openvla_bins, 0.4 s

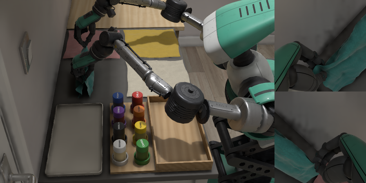R -210 -197 1433, -7 79 61, -97 10 -23, 0, tips 16 47 121, 24 55 124, 5 54 123, -10 43 56, -22 42 51. L -198 -49 1303, -7 77 63, 98 17 -11, 0, tips 17 -45 122, 23 -58 126, 7 -53 124, -10 -43 56, -22 -42 51. Base. Camera 863, 1 -78 -63

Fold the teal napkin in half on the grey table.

152 133 134 126 125 132 1 128 128 128 128 128 128 128 128 128 128 128 128 128 128 128 149 132 133 130 122 135 0 128 128 128 128 128 128 128 128 128 128 128 128 128 128 128 128 128 128
